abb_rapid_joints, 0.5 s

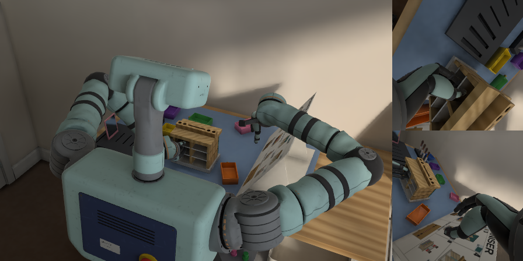R joints 86 59 -66 110 84 -75 72, 541 -92 1041, 8 4 -100, 90 42 9, 40, tips 13 13 105, 18 66 106, 3 66 105. L joints 97 48 -124 107 32 -63 -41, 584 188 876, 100 -7 -5, 4 -9 99, 1, tips 13 -32 105, 18 -46 105, 4 -44 105. Torso joints 245. Base. Camera -504 -352 1799, 75 33 -58, 42 -91 2
T_ROB_R: MoveAbsJ [86.1,59.0,-66.0,110.1,83.7,-74.6,72.2], vmax, fine, tool0;
T_ROB_R: g_MoveTo 40.5;
T_ROB_R: Set_thumb [12.8,12.8,104.5];
T_ROB_R: Set_index [18.0,65.5,105.5];
T_ROB_R: Set_middle [3.1,66.2,105.0];
T_ROB_L: MoveAbsJ [97.1,47.6,-124.2,106.6,32.0,-63.4,-41.2], vmax, fine, tool0;
T_ROB_L: g_MoveTo 0.5;
T_ROB_L: Set_thumb [12.6,-31.9,105.0];
T_ROB_L: Set_index [18.0,-45.5,104.6];
T_ROB_L: Set_middle [3.5,-44.5,105.0];
Set_torso [245.3];
Set_base [0.0,0.0,0.0];

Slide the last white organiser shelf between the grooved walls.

T_ROB_R: MoveAbsJ [86.2,59.1,-66.0,110.2,83.7,-74.6,72.3], vmax, fine, tool0;
T_ROB_R: g_MoveTo 40.9;
T_ROB_R: Set_thumb [12.9,12.9,104.5];
T_ROB_R: Set_index [18.0,65.6,105.5];
T_ROB_R: Set_middle [3.6,66.5,104.9];
T_ROB_L: MoveAbsJ [97.2,47.6,-124.2,106.6,32.0,-63.5,-41.2], vmax, fine, tool0;
T_ROB_L: g_MoveTo 12.9;
T_ROB_L: Set_thumb [12.5,-25.3,104.2];
T_ROB_L: Set_index [18.0,-51.4,104.7];
T_ROB_L: Set_middle [3.5,-51.4,105.1];
Set_base [-0.1,-0.2,0.0];
